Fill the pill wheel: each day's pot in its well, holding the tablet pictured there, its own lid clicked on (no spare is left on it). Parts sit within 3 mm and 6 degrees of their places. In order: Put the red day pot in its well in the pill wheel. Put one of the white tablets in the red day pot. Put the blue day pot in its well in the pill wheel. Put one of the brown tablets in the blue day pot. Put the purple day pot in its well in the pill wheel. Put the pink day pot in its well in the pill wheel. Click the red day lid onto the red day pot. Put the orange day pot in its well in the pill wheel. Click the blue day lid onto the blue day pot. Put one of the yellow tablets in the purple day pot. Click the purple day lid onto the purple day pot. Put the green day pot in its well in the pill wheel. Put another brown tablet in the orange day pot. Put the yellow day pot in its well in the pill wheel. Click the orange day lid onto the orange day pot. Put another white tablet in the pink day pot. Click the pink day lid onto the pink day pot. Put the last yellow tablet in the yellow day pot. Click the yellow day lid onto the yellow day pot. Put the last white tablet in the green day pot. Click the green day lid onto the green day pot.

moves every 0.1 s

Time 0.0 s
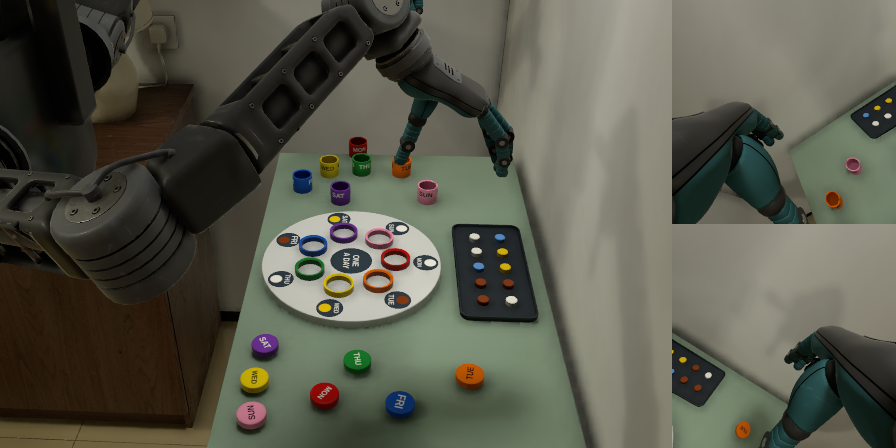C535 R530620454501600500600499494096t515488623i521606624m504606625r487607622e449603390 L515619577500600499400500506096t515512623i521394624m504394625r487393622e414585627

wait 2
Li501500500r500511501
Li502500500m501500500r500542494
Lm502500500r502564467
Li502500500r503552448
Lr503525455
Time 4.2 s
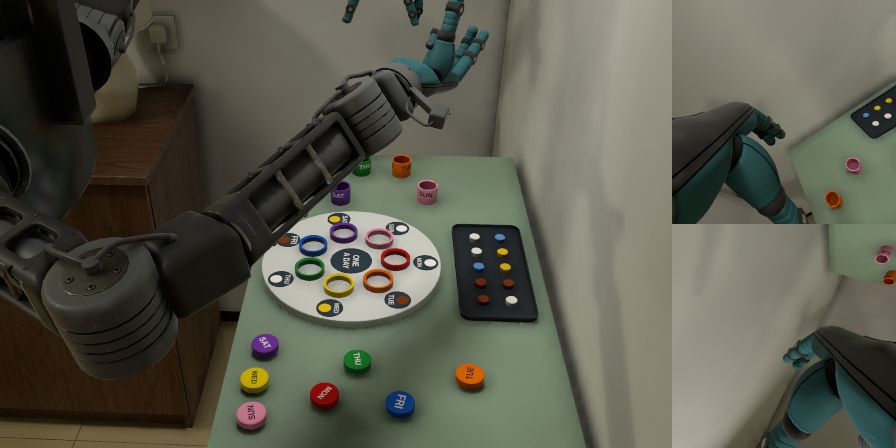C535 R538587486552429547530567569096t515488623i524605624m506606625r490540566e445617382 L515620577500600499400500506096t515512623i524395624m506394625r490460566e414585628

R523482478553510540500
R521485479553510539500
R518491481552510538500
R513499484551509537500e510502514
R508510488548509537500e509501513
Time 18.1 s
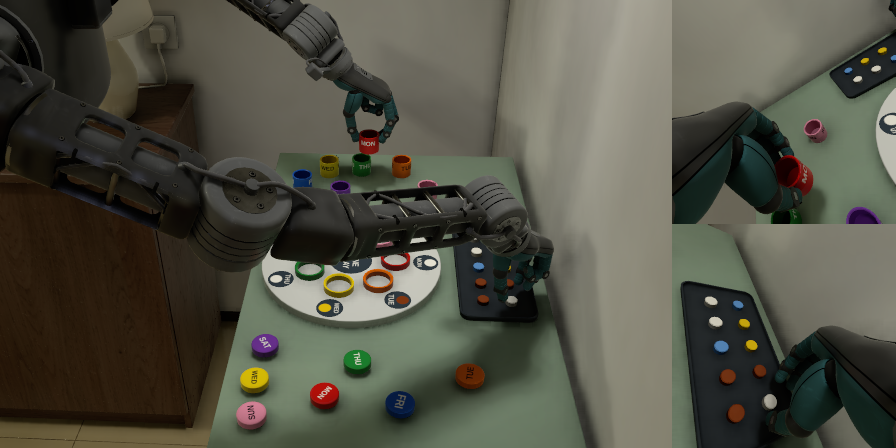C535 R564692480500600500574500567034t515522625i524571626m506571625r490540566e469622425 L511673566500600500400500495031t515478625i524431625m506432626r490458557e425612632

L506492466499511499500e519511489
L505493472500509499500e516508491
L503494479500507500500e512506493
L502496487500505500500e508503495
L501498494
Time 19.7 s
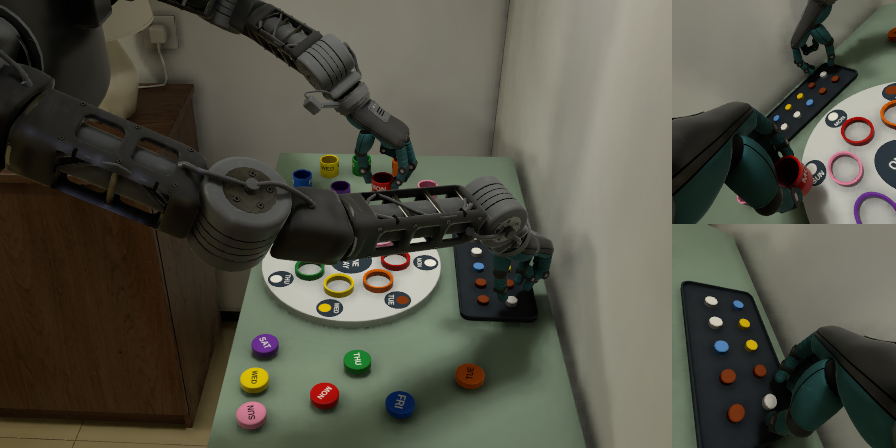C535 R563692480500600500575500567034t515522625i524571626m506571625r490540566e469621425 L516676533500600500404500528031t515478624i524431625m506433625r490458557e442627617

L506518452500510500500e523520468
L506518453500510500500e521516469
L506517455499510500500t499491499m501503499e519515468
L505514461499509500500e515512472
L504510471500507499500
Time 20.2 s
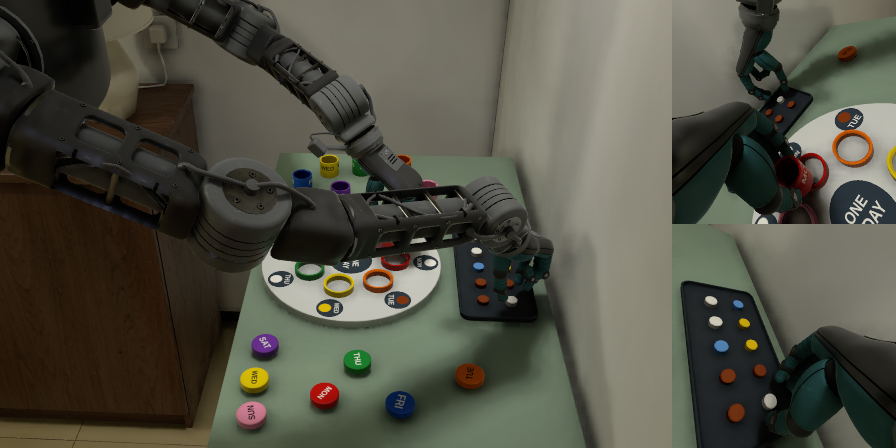C535 R563692480500600500575500567034t515522625i524571626m506571625r490540566e469622425 L519685510499600500410500544031t514478624i524431625m506433625r490458557e452636600

L502506483500504499500
L501503493
hold
hold
Lt502491499
L501500500t502487498i499507499m499506499
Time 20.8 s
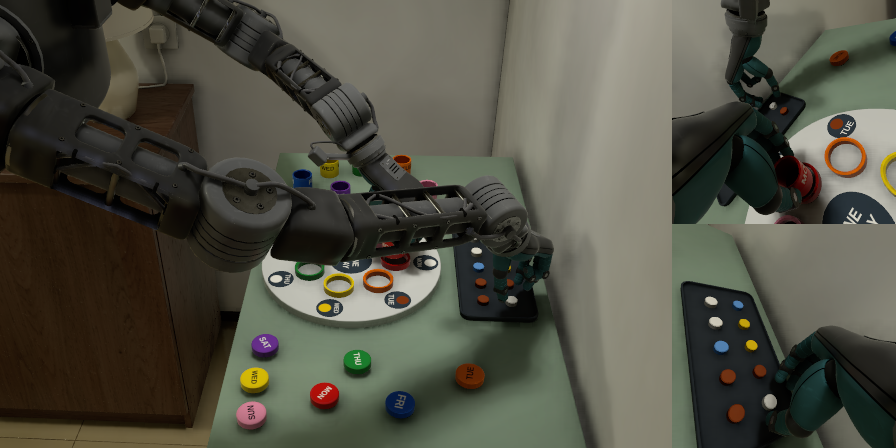C535 R563692480500600500574500567034t515522625i524571626m506571625r490540566e469622425 L519687505500600500412500547031t514478624i524431625m507432625r490458557e453637597

L502501499t503484497i499508498m499507498
L502502499r500499499
L501503499i499509498
L500506500t501484496
L500508500
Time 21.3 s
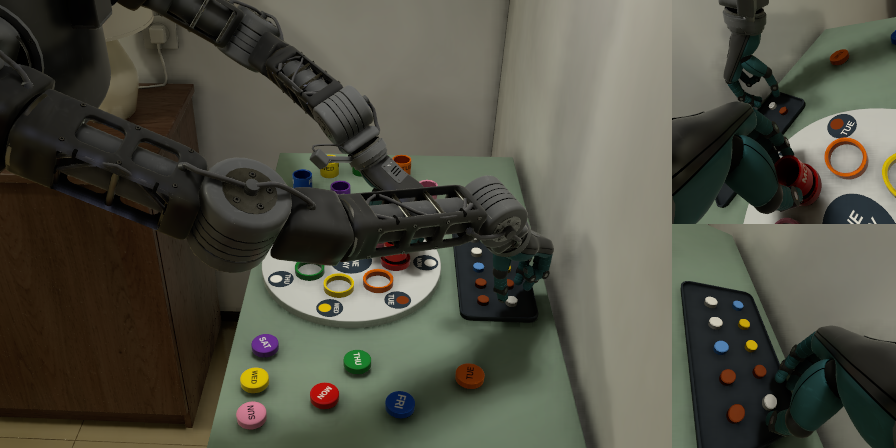C535 R563692480500600500574500567034t515522625i524571626m506571625r490540566e469622425 L520688505500600500412500547030t515477625i524431626m506433625r490457556e453638596

L500508500
L500507500
L500505501
hold
hold
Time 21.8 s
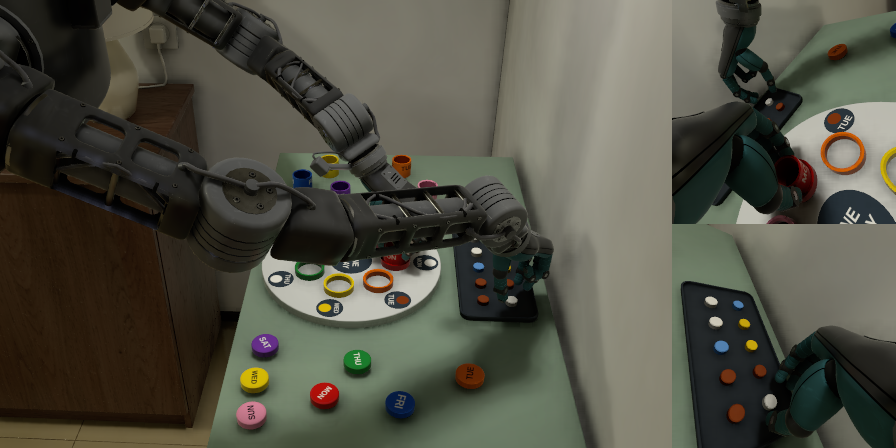C535 R563692480500600500575500567034t515522625i524571626m506571625r490540566e469622425 L520691505500600500412500547030t515477624i524431626m506433625r490457556e453639596

L500500500
hold
R500504500t500506500i500494500m500496501 Lt501492499i499505499m500504499
R501509501 Lt501500500i500501500m500501500
R500513501i500494500m500495500 Lt500502500i500498500m500498500
R500513501t500505500i500494500m500494500 Lt500504500i500496500m500496500
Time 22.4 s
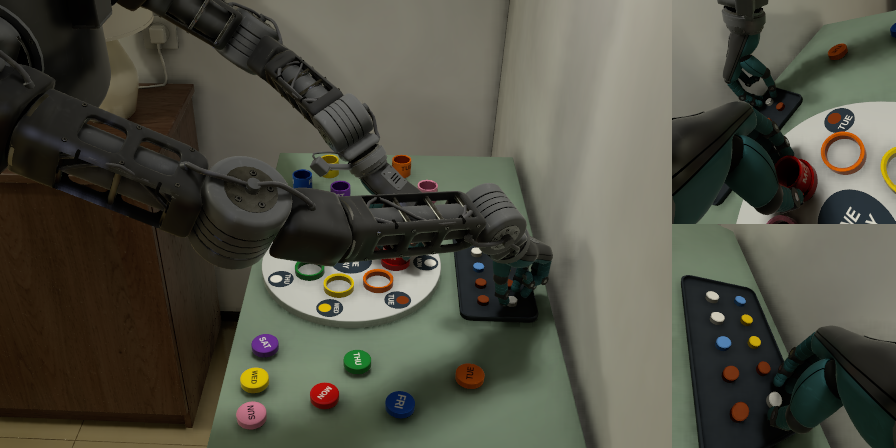C535 R564695481500600500575500567024t515528625i524566626m506567626r490540566e468623427 L520691505500600500412500547033t515479625i524430626m506432626r490457556e453639596

R500510500t500504500i500494500m500494500 L499495501t500509500i500488500m500488500r500501502
Rt500504500i500494500m500495500 L498486503t500513500i500486500m500485500r500501505
Rt500505500i500494500m500494500 L491481514500501500500t500508500r500501505
R500501500t500505500i500494500m500494500 L480483530500502500500i499496500r500501506
Rt500501500i500497500m500494500 L471490543500503501500r500501505
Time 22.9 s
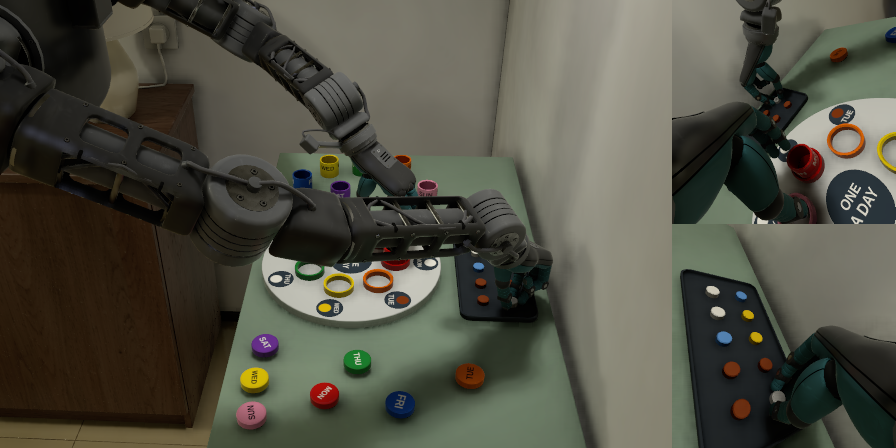C535 R564698481501600500575499567010t515532625i524557626m506558626r490540566e468623429 L514684513501600500413501549059t515490625i524416626m506416625r490459563e450635603

Ri500499499m500494499 L468496548500504501500r500501504
R499502500t501506498i499496498m500498498r500500499 L468499548500504500500r500501502e467470546
Rr500500497 L468501548500504500500
Rm500500499 L468500549500504501500
Rr500500497 L467500548500504501500
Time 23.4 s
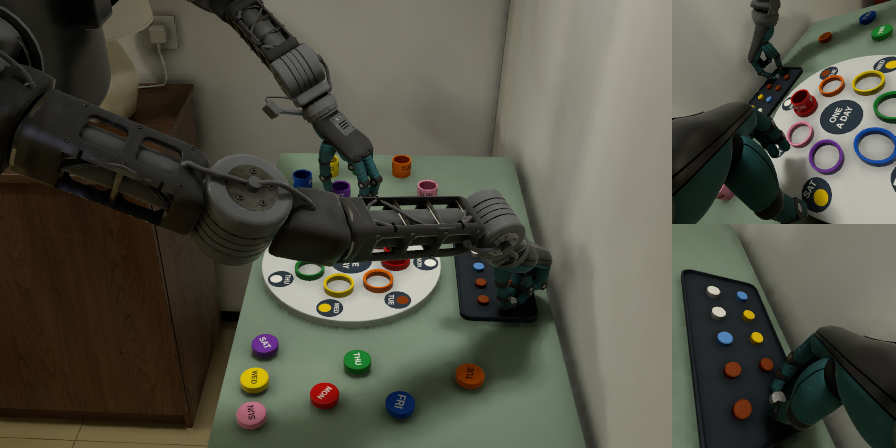C535 R564698481500600500575500567009t515532625i524557626m506557625r490540564e468623430 L498684539500600500417500555059t515490625i524416626m506416625r490460566e432619627

L467500548500504501500
L468501548500504501500
R499496500 L468501548500504501500
R499485500 L468502547500503501500
R493475504500501500500 L474506539500503500500
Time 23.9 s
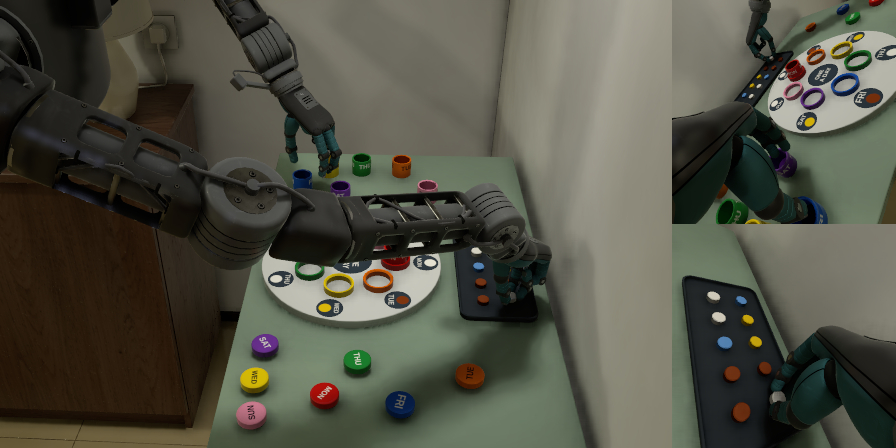C535 R563695481500600500575500567009t515533625i524557626m506557625r490540562e468623427 L483684562500600500420500560059t515490625i524416626m506416625r490460566e414592638

R481470510 L484510526500503500500
R467473517500502500500e496493461 L491511514
R456482522500503501500 L495507506
R450491526500503501500
R447497528
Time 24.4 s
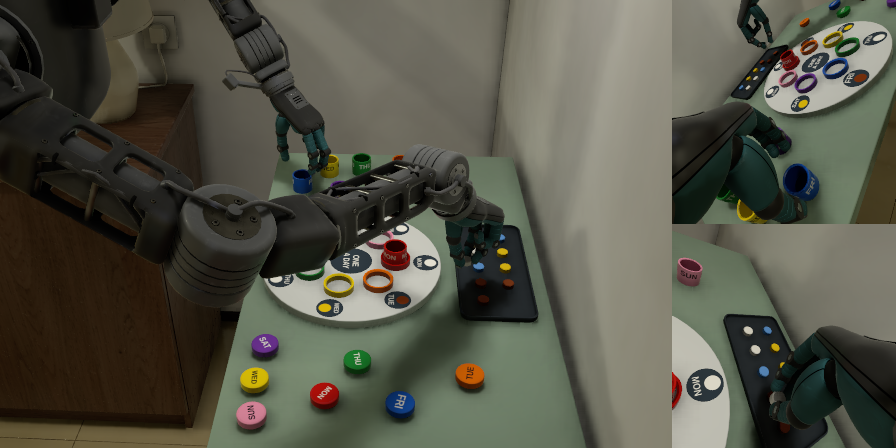C535 R543684491500600500577500563009t515533625i524557626m506557625r490540562e465621410 L478688570500600500422500562059t515490625i524416626m506416625r490460566e411585639

R447499528500502500500
R449501528500503500500
R454502525501503501500e494509498
R465505519501502501500
R479506511
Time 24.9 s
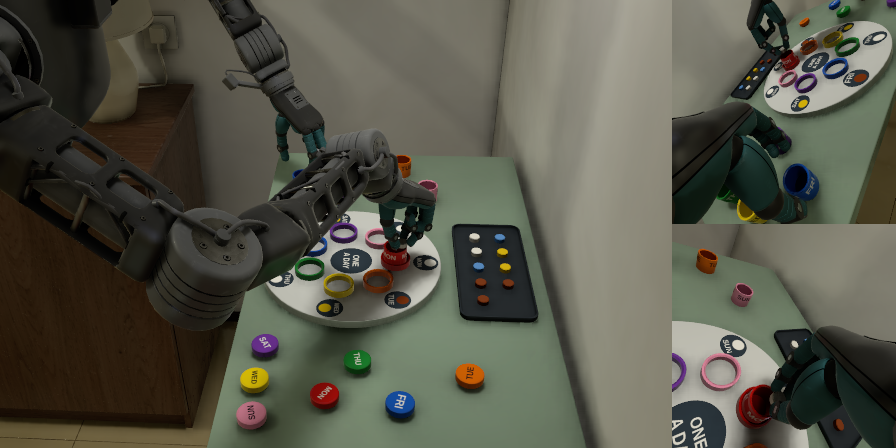C535 R520686503500600500580500560009t515533625i524557626m506557625r490540562e461626407 L478688569500600500422500562059t515490625i524416626m506416625r490460566e411585639

R491504505
R498500502
hold
hold
R501500501t500504500i500498500 L501508500t500496500i500504500m500505500
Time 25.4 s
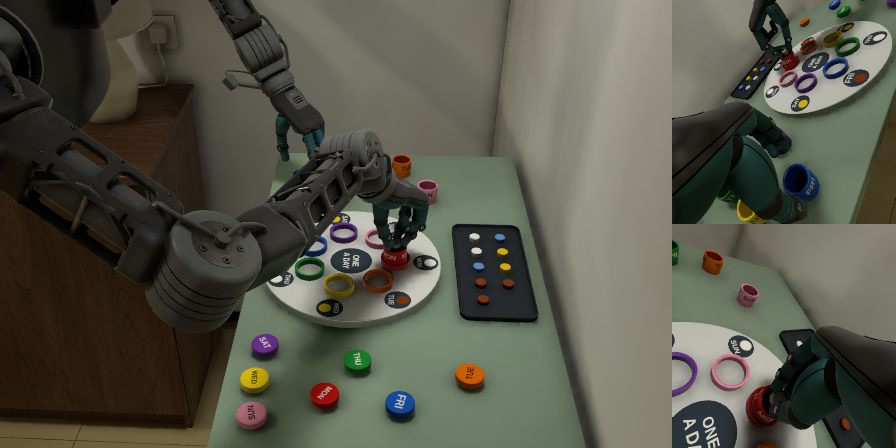C535 R519686504500600500580500560009t515533625i524557626m506557625r490540562e461627407 L478688569500600500422500562059t515490625i524416626m506416625r490460566e411586639

Rt500501500i500499500m500499500 L502516500
Rt500498500i500502500m500502500 L502518500t500496500i500504500m500505500
Rt500496500i500504500m500504500 L501515500t500496500i500505500m500505500
Rt500492500i500511500m500510500r500500501 L500509500t500496500i500506500m500505500
R500499500t500490500i500513500m500513500r500500502 Lt500496500i500506500m500505500
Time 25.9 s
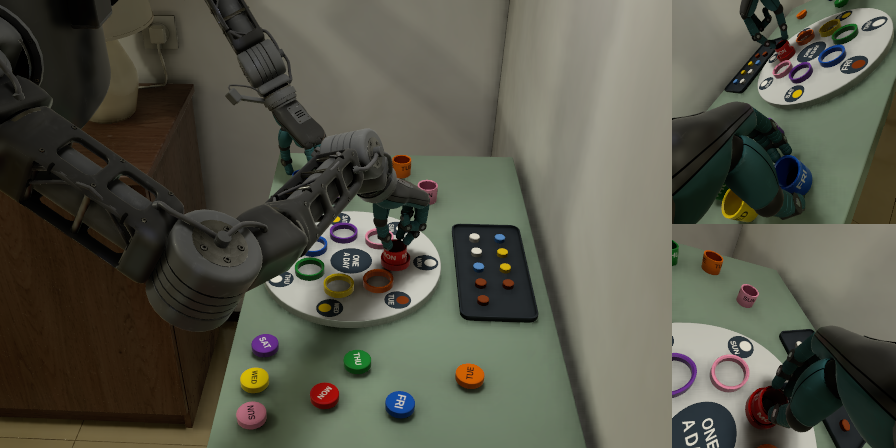C535 R519686504500600500580500560022t515527625i524564626m506564626r490540563e461627408 L478695570500600500422500562045t515484625i523425626m506424625r490460566e413591639

R503494500t500494500m500510500r500500503 Lt500496500i500507500m500505500
R508490498t500497499i499504499 L500500500t500495500i500507500m500505500
R518490495 Lt500495500i500507500m500505500
R527493492r500500501 Lt500495500i500507500m500505500
R526496492 Lt500500499i500502500m500505500
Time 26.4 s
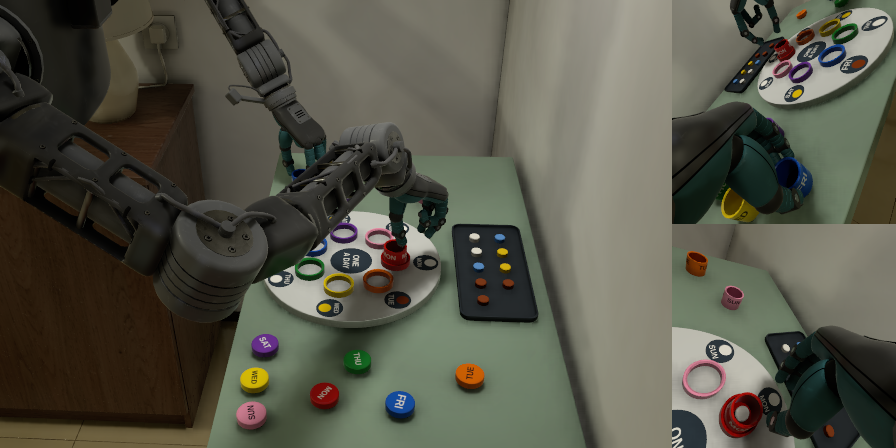C535 R528682502500600500580500560034t515522624i523571625m506571626r490540566e463625408 L478695570500600500422500562033t515480625i524432626m506432626r490460566e413591639

R520499494 L500499500i500501499m500505500
R510500497 L499495500t500494499i500505499m500501499
L500489500t500488499i499507499m500501499r500500498
L500483500t500490499i499505499r500500497
L500481500
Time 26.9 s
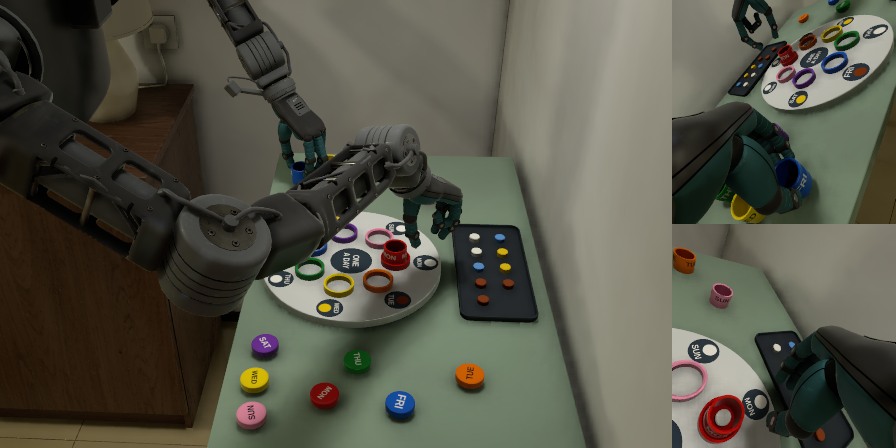C535 R531682501500600500580500560034t515522624i523571625m506571626r490540566e464624409 L478690569500600500422500562032t514479625i524433626m506432626r490460564e412588639

L500487500t502493499i499506498m500503499r500500497
Lr500500497
Lt502492499
Lt501492499r500499498
R501501499500501500500 L501499499
R507503494500502500500 L501495492t501491499r500499499
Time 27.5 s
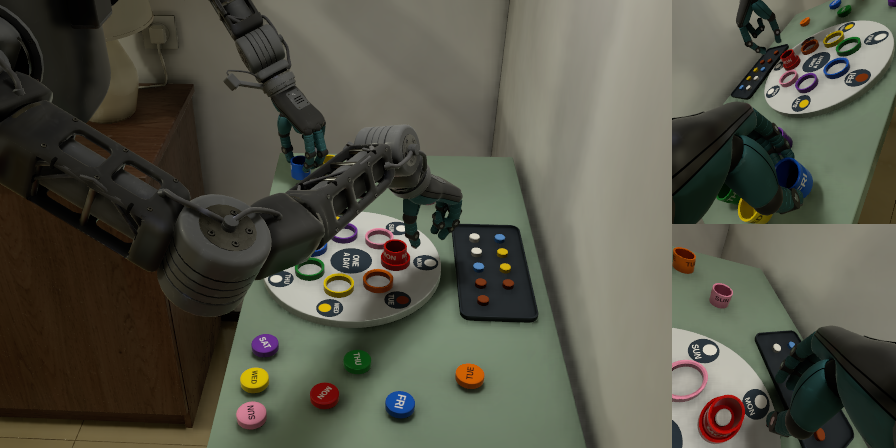C535 R531682501500600500580500560034t515522624i523571625m506571626r490540566e464624409 L478688569500600500422500562032t515480625i524433626m506433625r490459560e411586639

R514506487500503500500 L502492483r500499499
R524511478500503500500 L505493467
R531515471500503500500e502497500 L506495453
R535516468500503500500 L507497445r500500499
R534515469500503499500 L508498444
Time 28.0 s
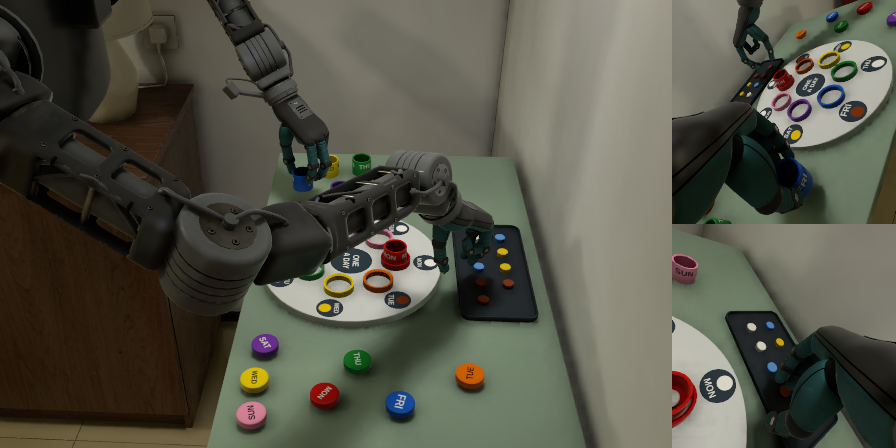C535 R544688489500600500583500555034t515522624i523571625m506571626r490540566e464623410 L480685551500600500422500562032t515480625i524433626m506433625r490458559e418600637

R527513476500503499500 L508499445t501490498e529552480
R518509482 L507500445e531551474
R510504490500501500500 L507501445500500499500m500503499e530549469
L506502448
L505503460
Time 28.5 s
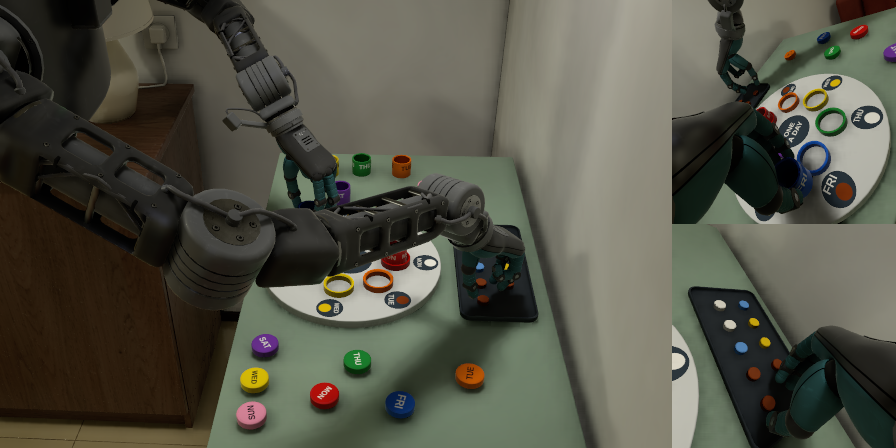C535 R553692481500600500585500553034t515522624i523571625m506571626r490540566e465623412 L484685525500600500422500562032t515479625i524433626m506432625r490458558e433626622

L503505473
L501505487
L500502496
hold
hold
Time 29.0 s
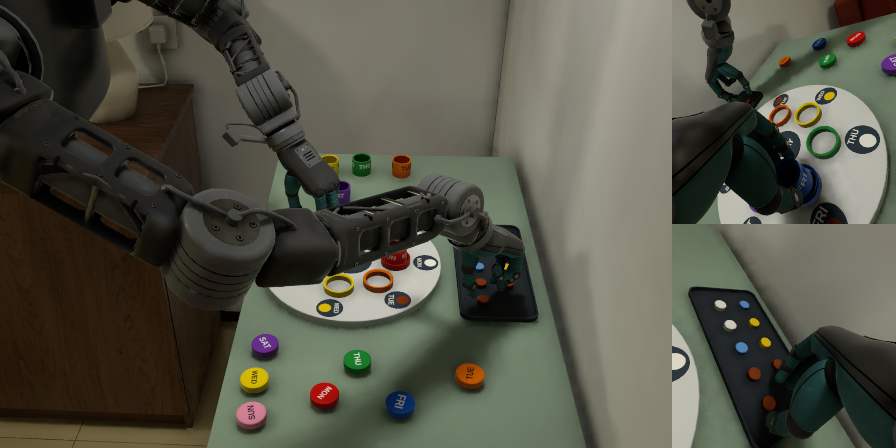C535 R553692481500600500585500553034t515522624i523571625m506571626r490540566e465623412 L485687515500600500422500562032t515479625i524433626m506432625r490458558e436632616

L501501500t501489498i499507498m500504498
L502502499t501484497i499510498m500506498r500499499
L501503499t502483497
L500504499m500506498r500499498
L500507500
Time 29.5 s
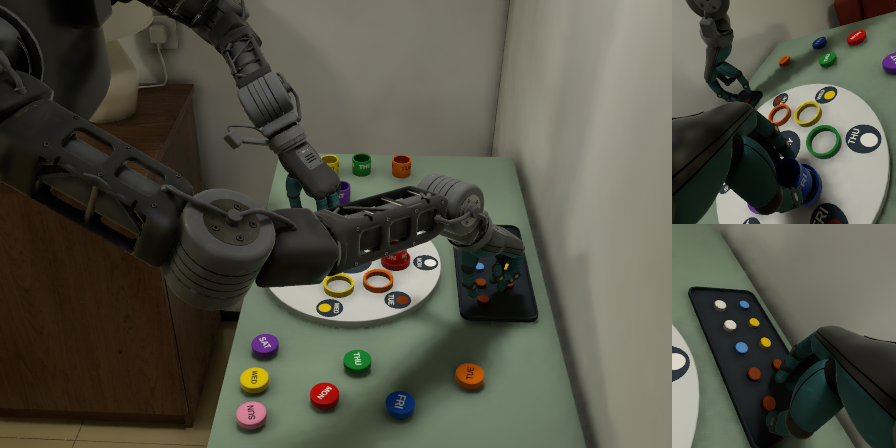C535 R553692481500600500585500553034t515522624i523571625m506571626r490540566e465623411 L485688515500600500422500562031t515479625i524433626m506433625r490457557e436633616

L500509500
L500508500
L500506500
L500503500
hold
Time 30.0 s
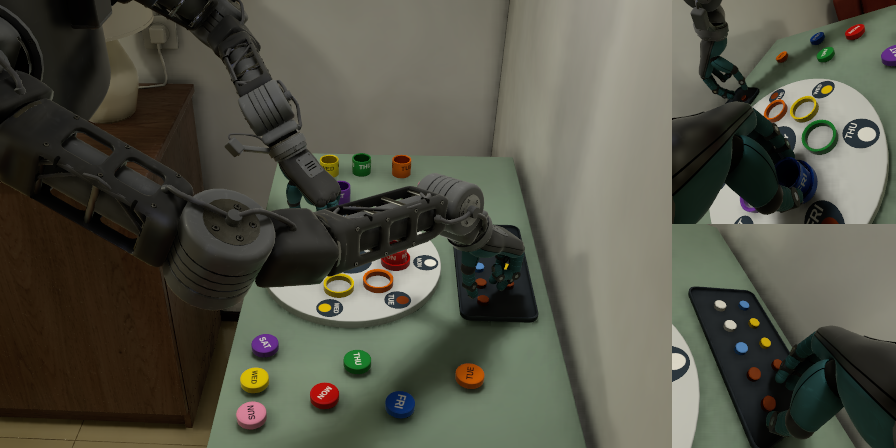C535 R553692481500600500585500553034t515522624i523571625m506571626r490540566e465623411 L485691515500600500422500562031t515479625i524433626m506433625r490457556e435634616

hold
R500507501t500504500i500496500m500494499 Lt501492499i499505499m500503499
R499513501 Lt500499500i500501500m500501500
R499515501t500504500m500495500 Lt500502500i500498500m500498500
R500513500t500503500i500496500m500496500 Lt500504500i500496500m500496500
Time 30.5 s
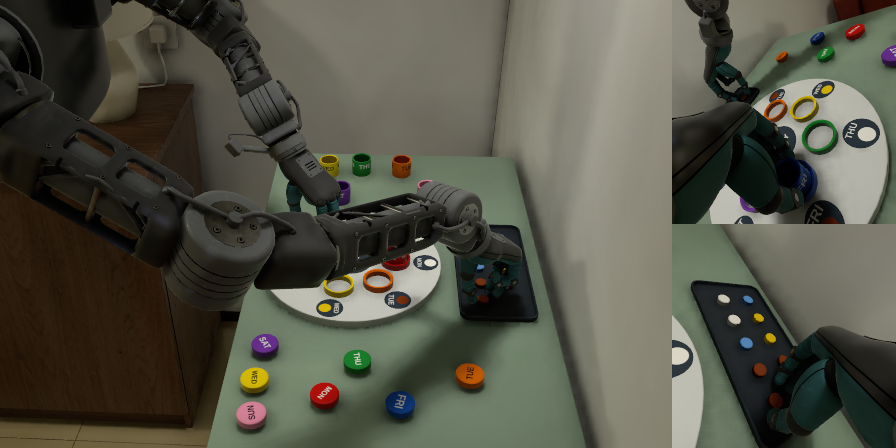C535 R553696482500600500585500553026t515526624i523567625m506566625r490540566e464625413 L485691515500600500422500562034t515481625i524432626m506432625r490457556e435634616

Rt500503500i500496500m500496500 L501494503t500509499i500486499m500489500r500501502
R500503500t500503500m500495500 L502488509500499500500t500513499i499482499m500485500r500502506
Rt500504500i500496500m500496500 L506487523500496500500t500507500i499487499m500488500r500503507
Rt500504500i500496500m500496500 L510491536500494500500i500495500m500494500r500502506
Rt500504500i500496500m500495500 L511495545500493500500t500499500r500501504
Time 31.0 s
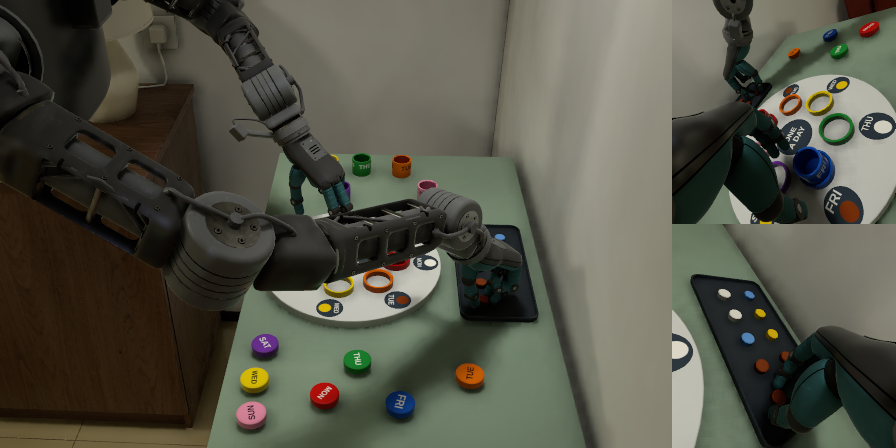C535 R553698481500600500585500553016t515530624i523561625m506560625r490540566e464626414 L488687523500600500419500558061t515491625i524415625m506416625r490460563e433628621

Rt500504500i500496500 L512497548500492500500i500501500r500500503
Rt500504500i500496500m500495500 L512499549500492501500
Rt501500500i500496500m500495500 L512501548500492501500
Rt500502500i500499500m500499500 L512502546500492500500
Rt501505499m500500499r500500498 L510503543500492500500
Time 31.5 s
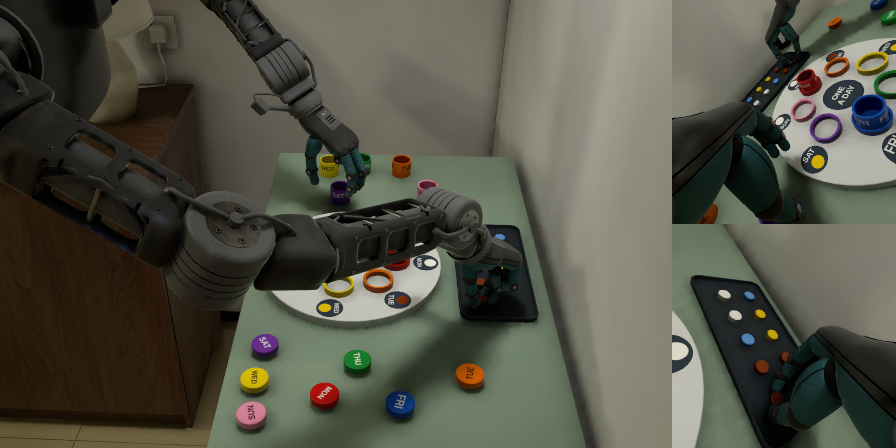C535 R553698482500600500585500553011t515530625i524557626m506554626r490540566e464626414 L494686548500600500411500546059t515490624i524416626m506416625r490460566e424612632

Rr500500497 L508504533500494500500
R499500500t500507498i500498499m500498499 L505504522501496500500
R499492500t500506499r500501498 L502503510
R498482500 L501502503500499500500
R491470504500499500500
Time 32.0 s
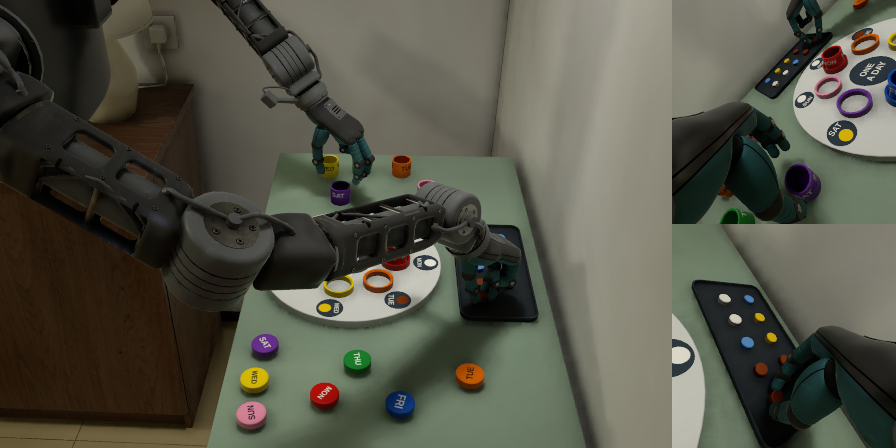C535 R552695482500600500585500553009t515533625i524558625m506556626r490541563e464625412 L497688559500600500408500540059t515490624i524416626m506416625r490460566e421607635

R481465509500498500500e500487480
R468471516500497500500
R458482520500497500500
R452492523500497501500
R451496524500496501500
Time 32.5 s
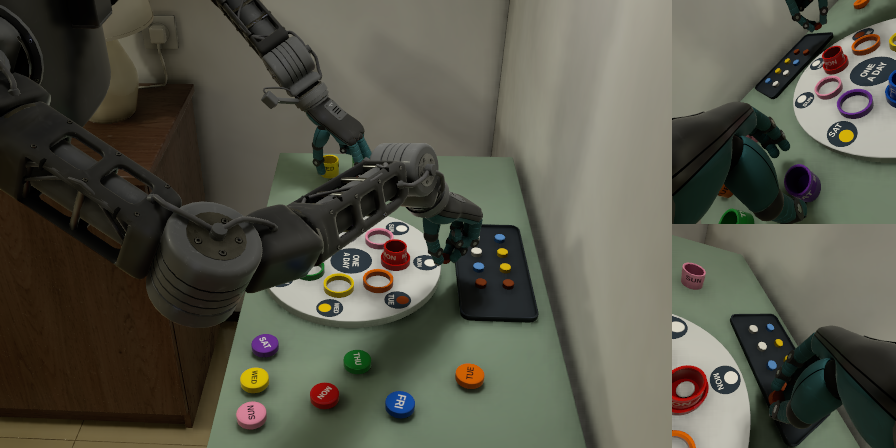C535 R535682490500600500582500557009t515533625i524558625m506556626r490541562e462622403 L497688558500600500408500540059t515490624i524416626m506416625r490460566e421607635

R451499524500496500500
R451500524500497500500e495507497
R451501523500497501500e496507500
R453500523500497501500e496508502
R452500523500497500500e496510505
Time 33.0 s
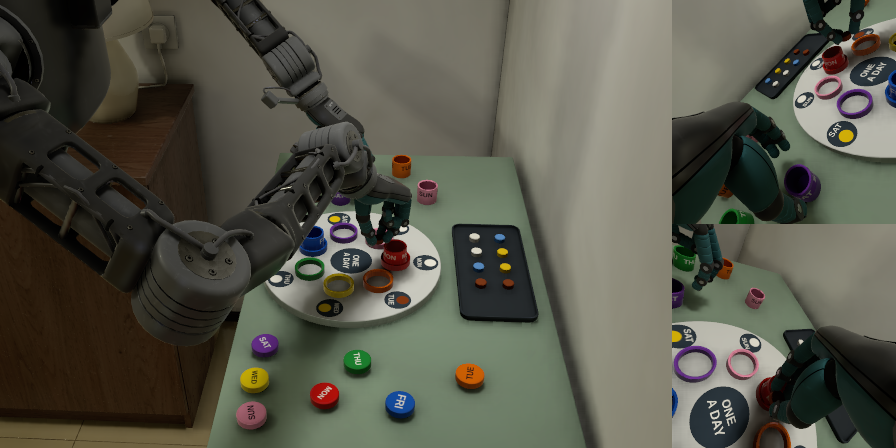C535 R512682501500600500579500561009t515533625i524558625m506556626r490541562e459627402 L497688558500600500408500540059t515490624i524416626m506416625r490460566e421607635

R451501524500496500500
R452503523500496500500
R456505521500497501500
R468508515500497501500
R481510510
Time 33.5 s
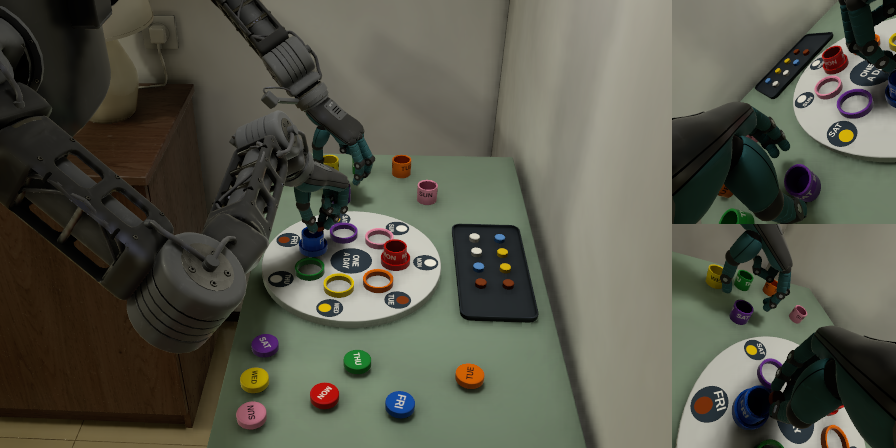C535 R487684513500600500575500566009t515533625i524558625m506556626r490541562e456634406 L497688559500600500408500540059t515490624i524416626m506416625r490460566e421607635

R492508504
hold
hold
hold
hold
R502500499
